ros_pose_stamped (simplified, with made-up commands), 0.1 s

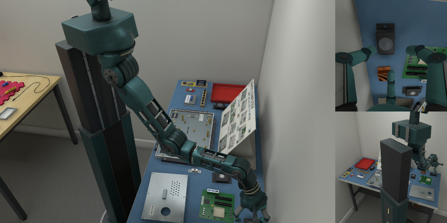R 603 116 61, -1 0 -100, -100 -6 1, 70, tips 0 -43 152, 37 22 152, -37 21 153. Base. Camera 786 -492 1043, -55 56 -62, 74 67 -5
pose: {position: {x: 0.6028, y: 0.1156, z: 0.0609}, orientation: {x: 0.729, y: -0.684, z: -0.006, w: 0.004}}
gripper: {position: 0.0695}
thumb: {thumb_x: 0.0000, thumb_y: -0.0434, thumb_z: 0.1524}
index: {index_x: 0.0374, index_y: 0.0216, index_z: 0.1523}
middle: {middle_x: -0.0369, middle_y: 0.0213, middle_z: 0.1526}
base: {forward: 0.0000, left: 0.0000, turn_left: 0.000}

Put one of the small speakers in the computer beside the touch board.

pose: {position: {x: 0.6199, y: 0.1082, z: 0.0486}, orientation: {x: 0.721, y: -0.693, z: -0.002, w: 0.000}}
thumb: {thumb_x: 0.0000, thumb_y: -0.0433, thumb_z: 0.1527}
index: {index_x: 0.0378, index_y: 0.0214, index_z: 0.1526}
middle: {middle_x: -0.0364, middle_y: 0.0208, middle_z: 0.1522}
base: {forward: -0.0001, left: 0.0000, turn_left: 0.000}
